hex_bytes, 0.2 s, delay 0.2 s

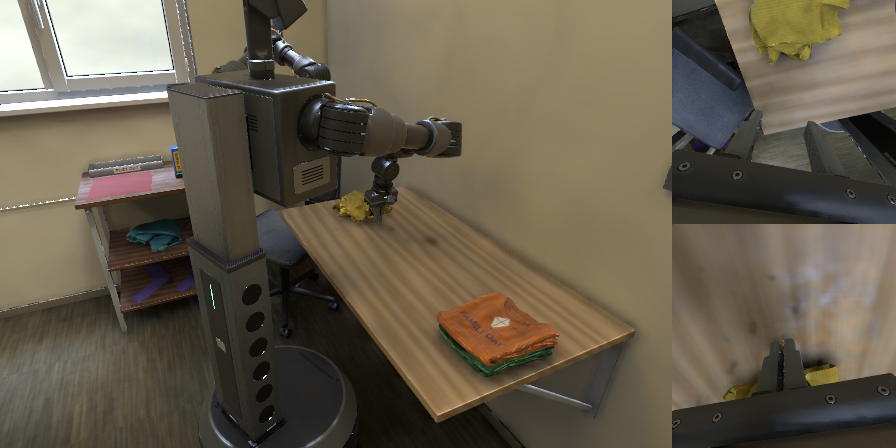R 144 687 1387, -7 98 16, -89 1 -45, 4. L -65 491 1511, 0 100 0, -5 0 -100, 50. Base. Camera 723, -1 45 89, 100 1 0

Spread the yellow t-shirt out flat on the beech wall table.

8828256DA8037F27FFF318008008008008008008B3800800800
